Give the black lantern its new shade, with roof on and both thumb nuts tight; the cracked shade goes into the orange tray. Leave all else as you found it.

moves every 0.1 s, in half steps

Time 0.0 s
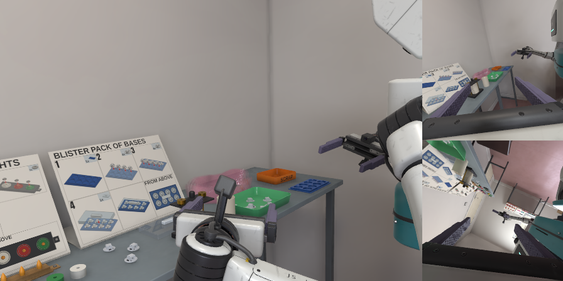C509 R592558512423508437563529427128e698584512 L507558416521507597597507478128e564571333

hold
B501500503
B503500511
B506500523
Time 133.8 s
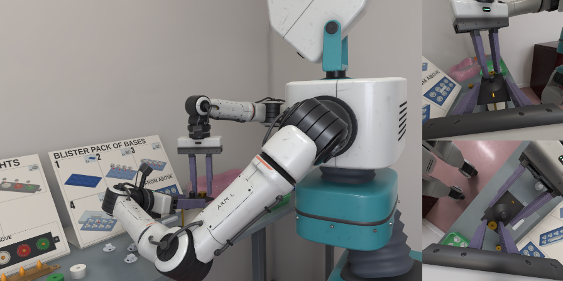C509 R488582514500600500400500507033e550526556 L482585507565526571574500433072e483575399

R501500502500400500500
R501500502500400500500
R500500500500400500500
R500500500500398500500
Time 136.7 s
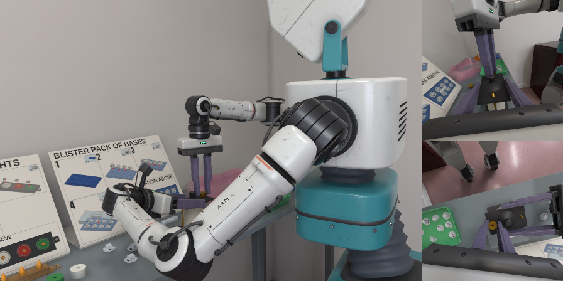C509 R488582514500600500405500467024e550525556 L482585507565526571574500433072e483575399

R500500500500610500500
R500500500500608500500
R500500500500602500510
R500500500500564500509
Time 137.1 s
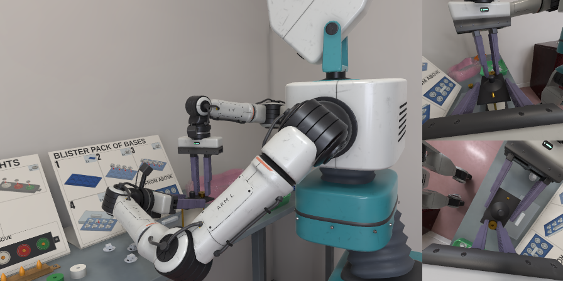C509 R488582514500600500409500541024e550527556 L482585507565527571574500433072e483575399

R500500500500522500500
R500500500500504500500
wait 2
L500500500502500499500
hold
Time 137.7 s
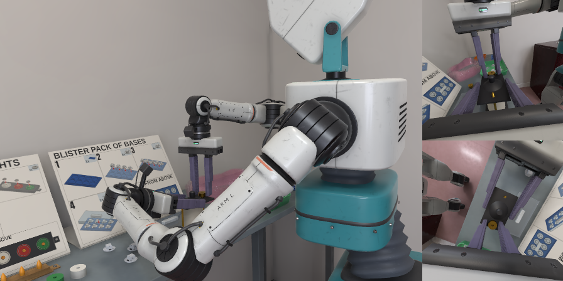C509 R488582514500600500411500545033e550528556 L482585507565526571574500433072e483575399

hold
R500476500500498500500
R500456504500490500500e498466501
R496458523500460500500
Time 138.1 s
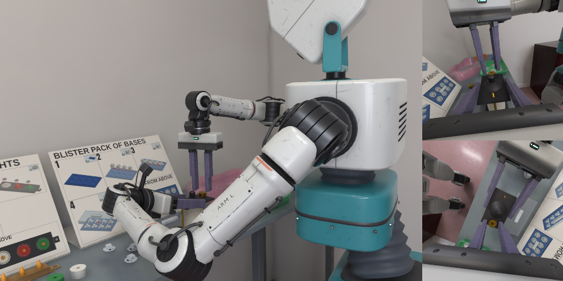C509 R488579514500600500410500544033e550524556 L482585507565526571574500433072e483575399

R493476542500428500503
R490490553500410500500
R489496556500404500504
R490500558500402500500
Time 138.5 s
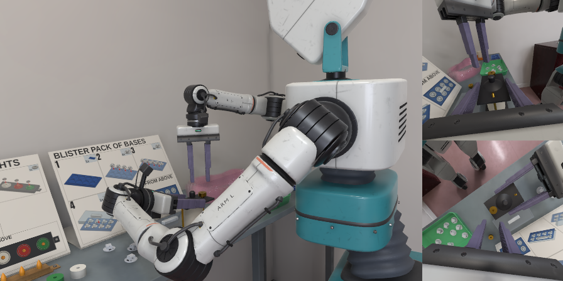C509 R486574525500600500402500482037e552521558 L482585507565526571574500433072e483575399

R491500559500402500500
R489500563501402502500
R488502566501402502500
R488508570501402502500
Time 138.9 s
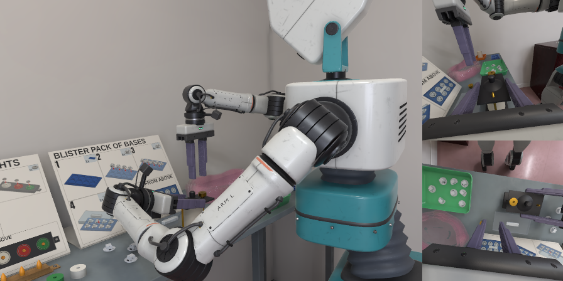C509 R484574538500600499439500421037e555521560 L482585507565526571574500433072e483575399

R488518570503402501500
R491542562502404499500
R491566550500410500500
R494582531500426500500
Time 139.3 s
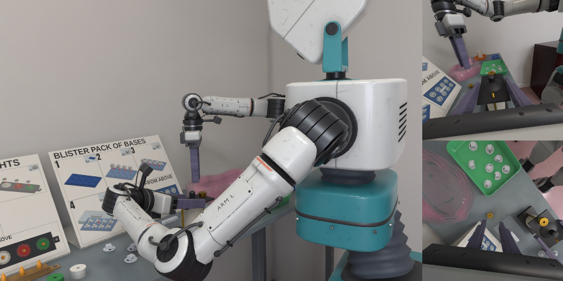C509 R482581550501600500497500400037e556524561 L482585507565526571574500433072e483575399

R499584514501446502500
R499568503501464502500
R498544501501478502500
R499522498
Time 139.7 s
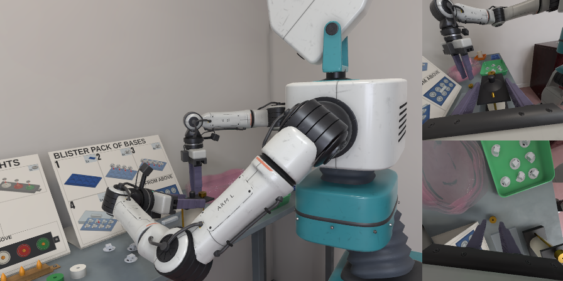C509 R482597554500600500535500406037e556530561 L482585507565526571574500433072e483575399

R500508500500496500500
hold
R500502500
hold
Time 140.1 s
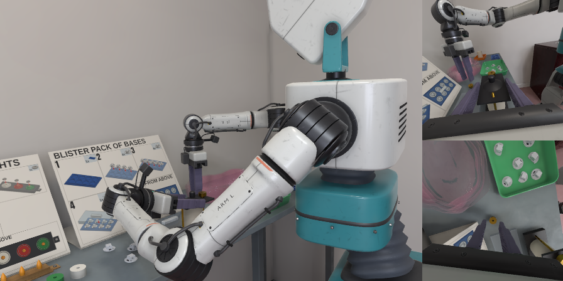C509 R482599554500600500537500407037e556531561 L482585507565526571574500433072e483575399

hold
R500514500500494500500
R501530497500488500500
R501536497500488500500
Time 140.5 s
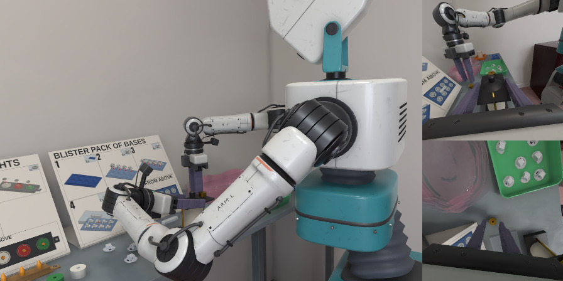C509 R482602553500600500541500409037e556532561 L482585507565526571574500433072e483575399

R502532499500492500500
R502528499
R500520500
R498512501
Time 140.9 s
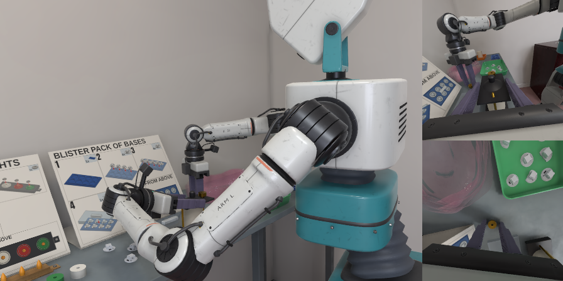C509 R482608553500600500544500410037e556535560 L482585507565526571574500433072e483575399

hold
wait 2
R500500500500500500473
hold
hold
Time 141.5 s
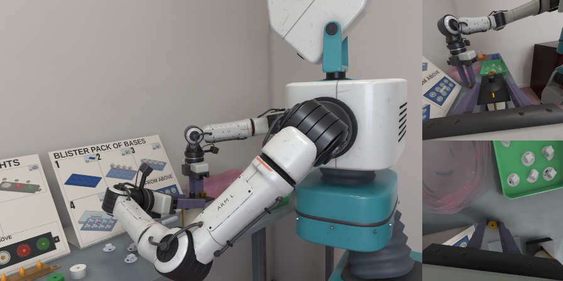C509 R482609553500600500544500410036e556535560 L482585507565526571574500433072e483575399

hold
hold
hold
R500486500500498500500
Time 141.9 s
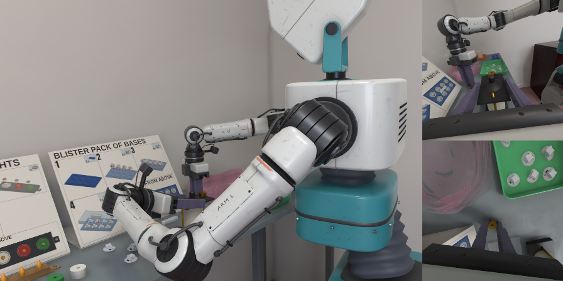C509 R482608553500600500544500410024e556535560 L482585507565526571574500433072e483575399

R500462500500492500500
R499432498500474500500
R500410500500444500500
R499398494500422500500
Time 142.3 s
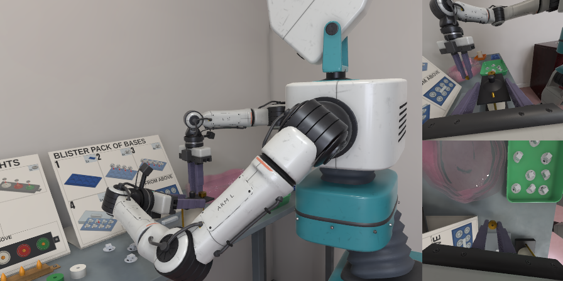C509 R482593553500600500569500427024e557529562 L482585507565526571574500433072e483575399

R499396485500410500500
R495412462499404498500
R491438437499400498500
R487464414502400499500
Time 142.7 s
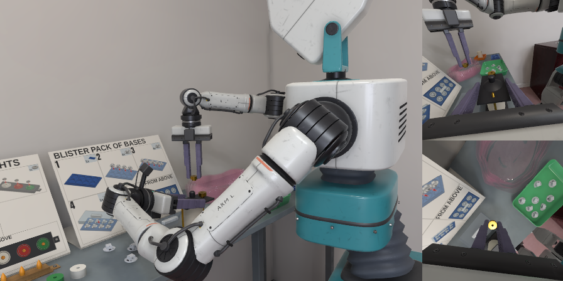C509 R480576543500600500600500491024e554520560 L482585507565526571574500433072e483575399

R487484400500402500500
R486496398500404500500
R486500407500402500500
R488500420500400500500
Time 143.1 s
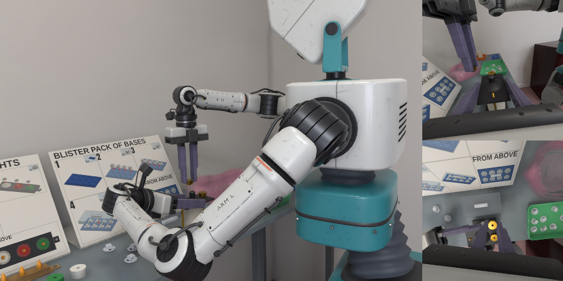C509 R478575522500600501579500561024e547519552 L482585507565526571574500433072e483575399

R489500431499400498500
R490500435497400499500
R491500437498400501500
R493500438501400502500
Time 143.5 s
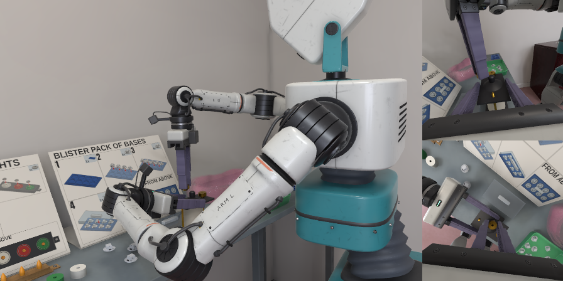C509 R476575508500600500516500599024e541518545 L482585507565526571574500433072e483575399

R492500439501400502500
R492508447500418500500
R495520466500450500500
R499524485500474500500
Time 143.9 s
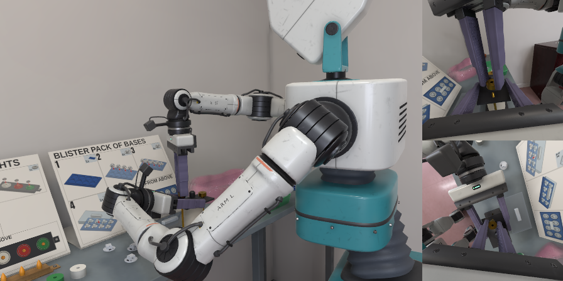C509 R475577498500600500465500594024e537519539 L482585507565526571574500433072e483575399

R500514496498488501500
R499506498
R498502501500500500500
hold
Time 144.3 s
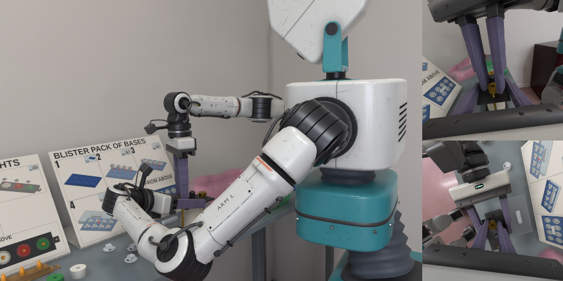C509 R474579498500600500462500593024e537520539 L482585507565526571574500433072e483575399

hold
R500498500
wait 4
R499504498
R499510498
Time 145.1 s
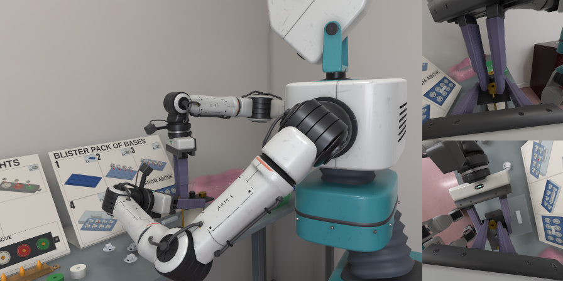C509 R474579498500600500462500593024e537520539 L482585507565526571574500433072e483575399

R499514498
R500512500500506500500
R500514500500544500500
R500514500499588498500
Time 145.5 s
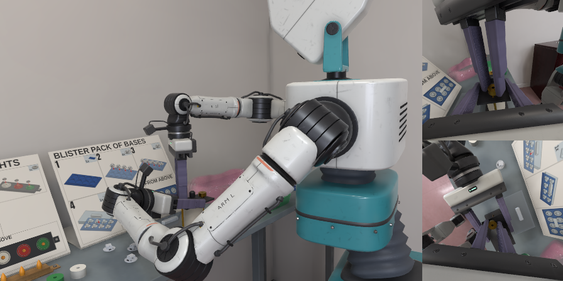C509 R474580497499600500484500599024e537520539 L482585507565526571574500433072e483575399

R500514500499608498500
R503514501499610498500
R503514501499610498500
R503514501499612498500
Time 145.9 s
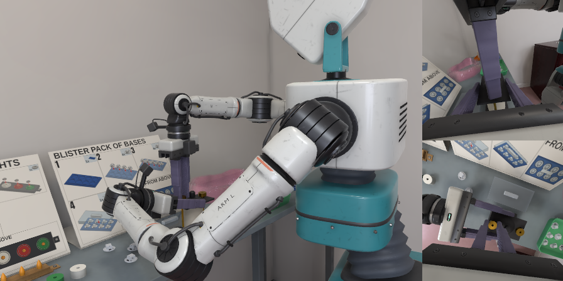C509 R474580497499600500552500585024e537520539 L482585507565526572574500433072e483575399

R503514501499612498500
R504514500499610498500
R504514500499610498500
R503514501499612498500
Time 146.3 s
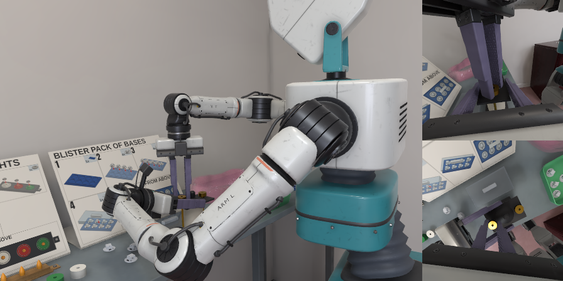C509 R474580497499600501598501520024e537520539 L482585507565526572574500433072e483575399

R503514501499612498500
R503514501497610499500e499516503
R503514501499610498500e501516502
R503514501499612498500e502512499
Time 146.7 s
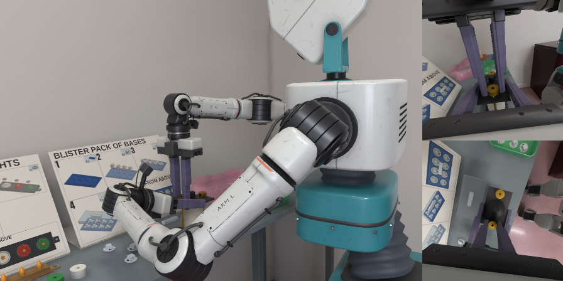C509 R474580497499600500581501442024e537522539 L482585507565526572574500433072e483575399

R503514501499612498500e500512500
R504514500499610498500
R504514500499610498500
R503514501499612498500
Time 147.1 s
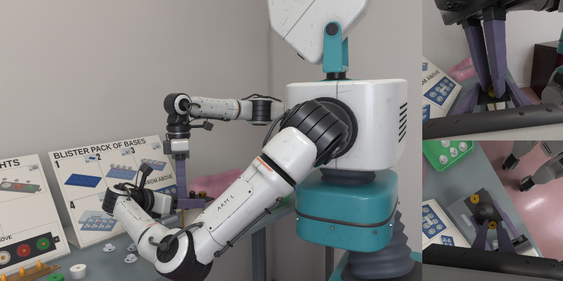C509 R474580497499600500502500400024e537522539 L482585507565526572574500433072e483575399

R503514501499612498500
R504514503499612498500
R504514503499610498500
R503514501498610496500
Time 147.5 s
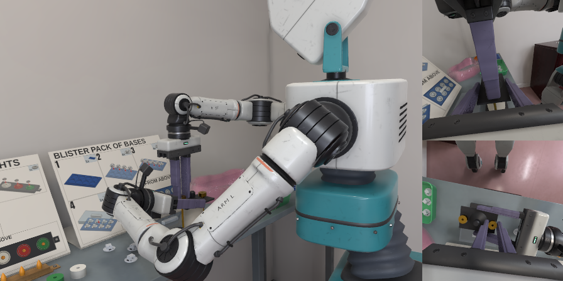C509 R474580497499600500428499430024e537523539 L482585507565526572574500433072e483575399

R503516501498612496500
R503516501499612498500
R503516501501612497500
R503516501499612498500
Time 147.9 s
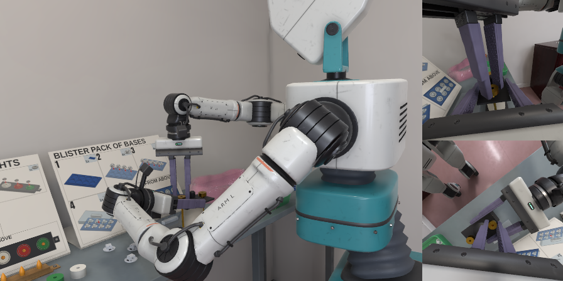C509 R474580497499600500400499506024e536524538 L482585507565526572574500433072e483575399

R504514500499610498500
R505514502498602496500
R504514500498566496500e498516496
hold
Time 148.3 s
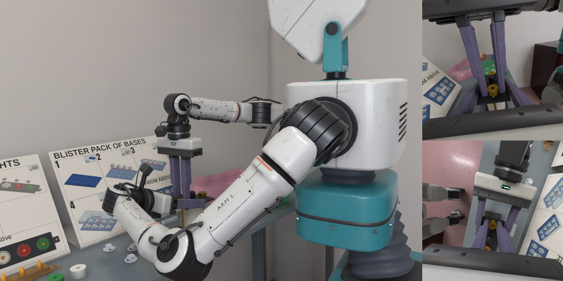C509 R474580497499600500420499561024e537525538 L482585507565526571574500433072e483575399

hold
hold
R503508501
R503502501
R503496501
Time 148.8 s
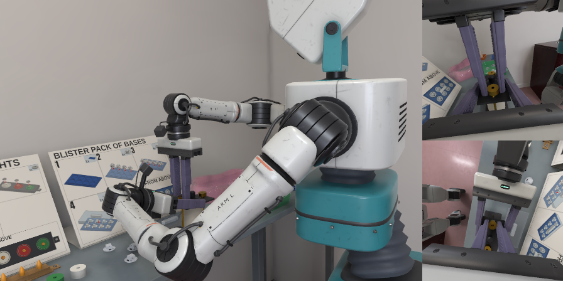C509 R474580497499600500421500561024e536525538 L482585507565526571574500433072e483575399

R503492501499494498500
R500492500500456500500
R500496500500414500500
R500500500500394500500
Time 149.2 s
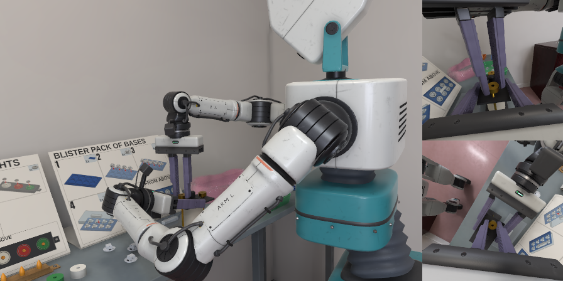C509 R474578497500600500402500522024e536524538 L482585507565526571574500433072e483575399

R500500500500392500500
R500500500501392502500
R500500500501390502500
R500500500500390500500
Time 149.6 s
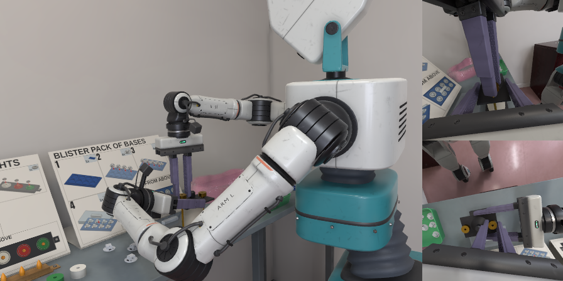C509 R474578497500600500417500444024e537523538 L482585507565526571574500433072e483575399

R500500500500392500500
R499500498500392500500
R500500500500390500500
R500500500500390500500
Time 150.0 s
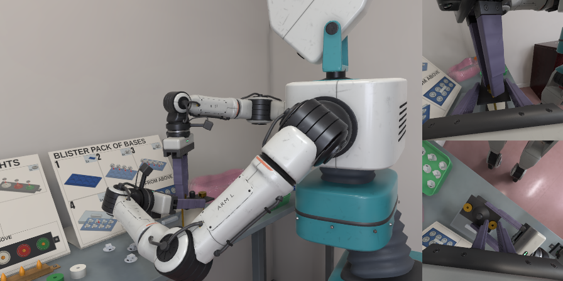C509 R474578497500600500485500401024e537522538 L482585507565526571574500433072e483575399

R500500500500390500500
R500500500500390500500
R500500500500392500500
R500500500500392500500
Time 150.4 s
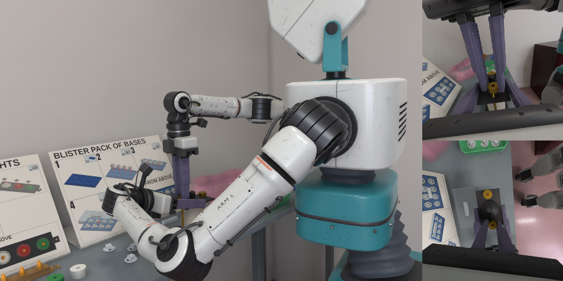C509 R474578497500600500562500421024e537521539 L482585507565526571574500433072e483575399

R500500500500390500500
R500500500500390500500
R500500500500390500500
R500500500500390500500
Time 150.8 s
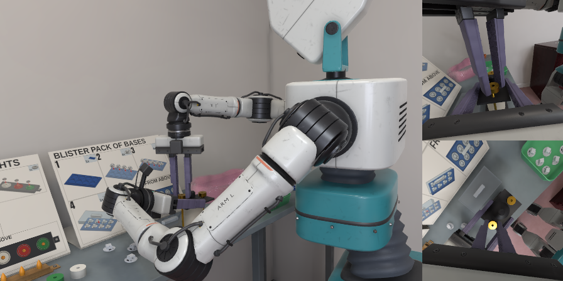C509 R474578497499600500600501493024e537520539 L482585507565526571574500433072e483575399

R500500500502392499500
R500500500502392499500
R500500500500390500500
R500500500500390500500
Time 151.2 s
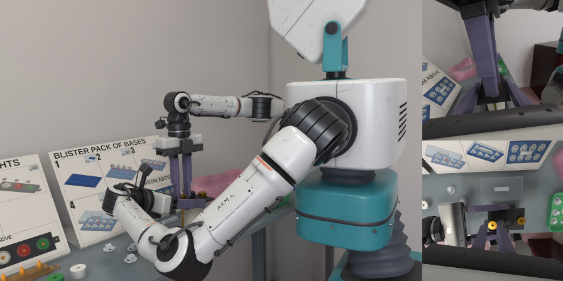C509 R474578497499600500573501568024e537520539 L482585507565526571574500433072e483575399

R500500500502390499500
R500500500502390499500
R498500501500392500500
R498500501500392500500
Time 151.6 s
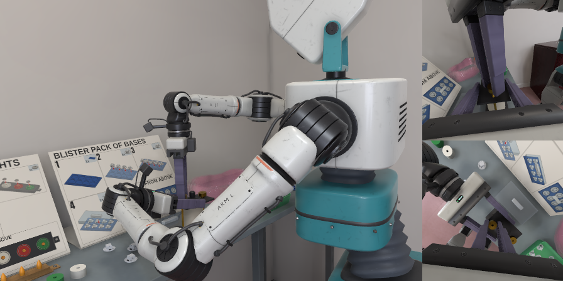C509 R474578497500600500500500600024e537519539 L482585507565526571574500433072e483575399

R500500500500398500500
R500500500500436500500
R500500500500478500500
R500500500500496500500
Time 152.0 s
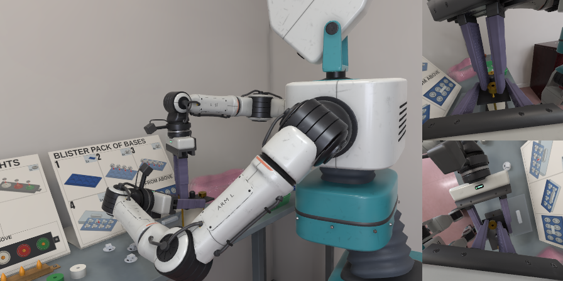C509 R474578498500600500462500593024e537519539 L482585507565526571574500433072e483575399

hold
hold
R498506501e500510500
R498512501
